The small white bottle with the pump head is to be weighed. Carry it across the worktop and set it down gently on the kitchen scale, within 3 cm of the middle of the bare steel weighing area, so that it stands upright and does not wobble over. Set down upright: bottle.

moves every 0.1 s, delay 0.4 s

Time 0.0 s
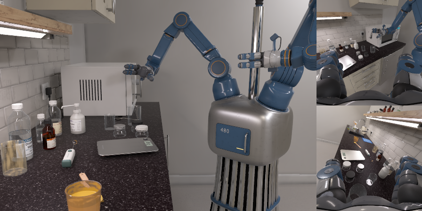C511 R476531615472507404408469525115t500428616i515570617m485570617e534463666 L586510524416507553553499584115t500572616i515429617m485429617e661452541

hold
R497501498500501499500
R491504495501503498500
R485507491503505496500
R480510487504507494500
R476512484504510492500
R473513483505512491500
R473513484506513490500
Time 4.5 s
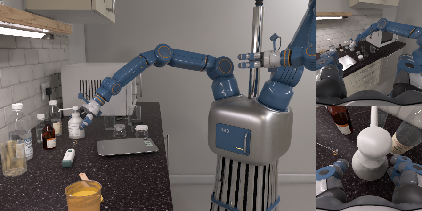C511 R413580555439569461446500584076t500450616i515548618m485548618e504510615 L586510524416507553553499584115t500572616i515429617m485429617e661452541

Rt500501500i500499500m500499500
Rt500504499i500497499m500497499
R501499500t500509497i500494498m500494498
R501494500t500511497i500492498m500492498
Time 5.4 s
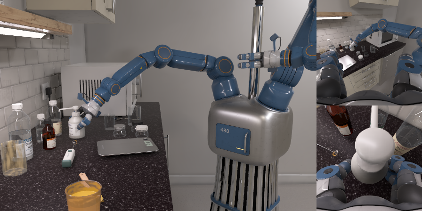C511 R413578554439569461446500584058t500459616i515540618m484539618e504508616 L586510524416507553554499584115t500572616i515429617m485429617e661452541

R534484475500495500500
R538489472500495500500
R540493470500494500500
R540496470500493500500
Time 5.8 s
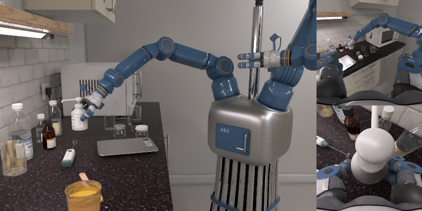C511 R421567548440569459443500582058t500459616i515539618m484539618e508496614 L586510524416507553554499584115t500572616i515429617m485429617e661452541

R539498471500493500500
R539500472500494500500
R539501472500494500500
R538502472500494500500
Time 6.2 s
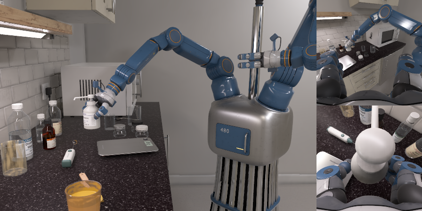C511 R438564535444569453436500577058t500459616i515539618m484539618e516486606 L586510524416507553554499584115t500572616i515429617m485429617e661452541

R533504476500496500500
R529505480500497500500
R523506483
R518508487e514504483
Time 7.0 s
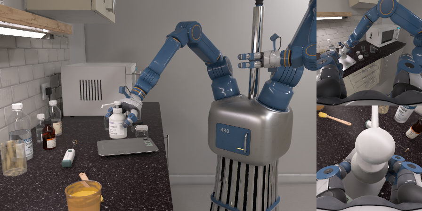C511 R465568515450569447427500568058t500459616i515539618m484539618e536482585 L586510524416507553554499584115t500572616i515429617m485429617e661452541

hold
R500498501
hold
hold
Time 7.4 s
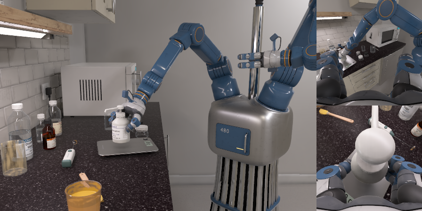C511 R466571514450569447427500569058t500459616i515539618m484539618e537483583 L586510524416507553554499584115t500572616i515429617m485429617e661452541

hold
R501499501
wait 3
R500502501
R500506501
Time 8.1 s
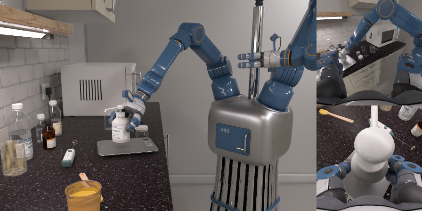C511 R466570514450569447427500569058t500459616i515539618m485539617e537483583 L586510524416507553554499584115t500572616i515429617m485429617e661452541

R500507500
R501507500
R501506500
R501504500
R500503501
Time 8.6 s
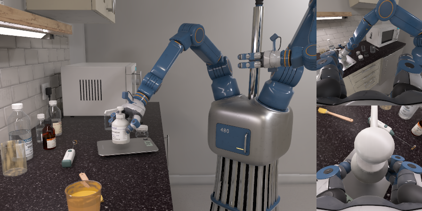C511 R466573514450569447427500569058t500459616i515539618m485539617e537484582 L586510524416507553554499584115t500572616i515429617m485429617e661452541

R500502501
hold
R501500500
hold
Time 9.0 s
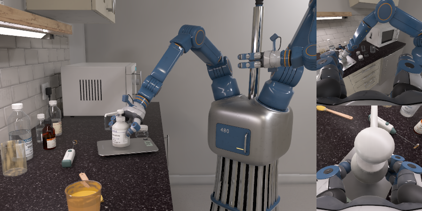C511 R466575514450569447427500568058t500459616i515539618m485539617e538486580 L586510524416507553554499584115t500572616i515429617m485429617e661452541

hold
Rt500505499i500495499m500495499
Rt500501500i500499500m500499500
R500499500t500499500i500501500m500501500
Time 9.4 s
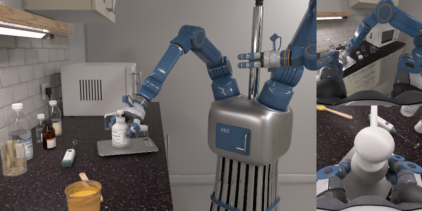C511 R466575514450569447427500569058t500459616i516539618m485539617e538486580 L586510524416507553554499584115t500572616i515429617m485429617e661452541

Rt500498500i500502500m500502500
Rt500498500i500502500m500502500
R501499501t500497500i500503500m500503500
R503496503t500492500i500509500m500509500
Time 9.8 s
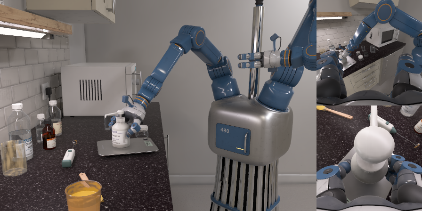C511 R466575514450569447427500569060t500458616i516540618m485540617e537486580 L586510524416507553554499584115t500572616i515429617m485429617e661452541

R506492506t500487500i499513500m500513500
R510487510t500483500i499517500m500517500
R512481514t500482500i499518500m500516500
R516476518t500487500m500513500
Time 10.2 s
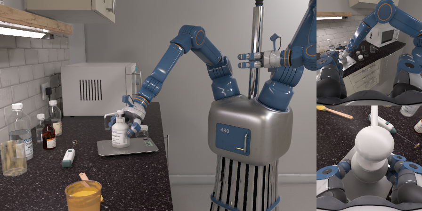C511 R467575515450569447427500569067t500454616i516543618m485543618e538485580 L586510524416507553554499584115t500572616i515429617m485429617e661452541

R519472520t500492499m500509499
R520471520i500504499
R518471520
R515474517
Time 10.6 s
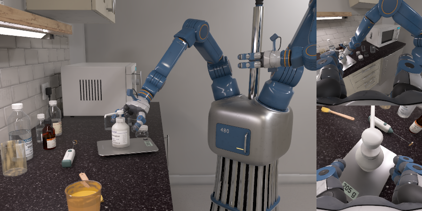C511 R472567520450568447427500569103t500436617i515562618m485561618e544476583 L586510524416507553554499584115t500572616i515429617m485429617e661452541

R513479514
R510484510
R506488507
R503493503
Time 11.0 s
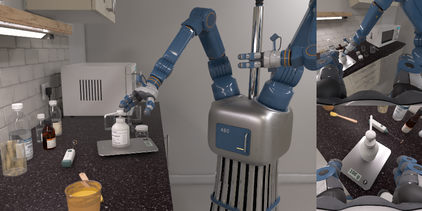C511 R480555529450568447427500569110t500433616i515565618m485565617e552464591 L586510524416507554554499584115t500572616i515429617m485429617e661452541

hold
hold
hold
hold
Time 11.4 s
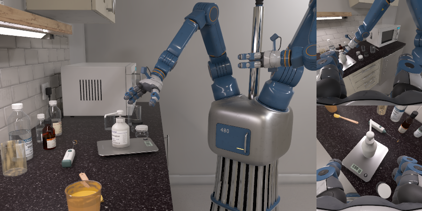C511 R483549532450568447427500568110t500433616i515566617m485565617e555459596 L586510524416507553554499584115t500572616i515429617m485429617e661452541

hold
hold
hold
hold
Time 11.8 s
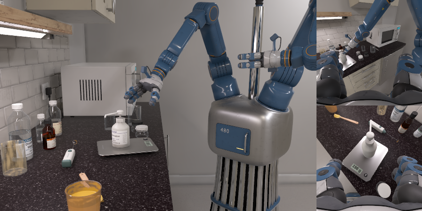C511 R483549532450569447427500569110t500433616i515566617m485565617e555459596 L586510524416507553554499584115t500572616i515429617m485429617e661452541

hold
hold
hold
hold
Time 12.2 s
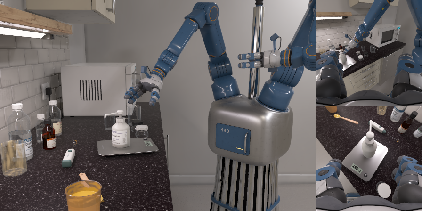C511 R483549532450569447427500569110t500433616i515566617m485565617e555459596 L586510524416507553554499584115t500572616i515429617m485429617e661452541

done
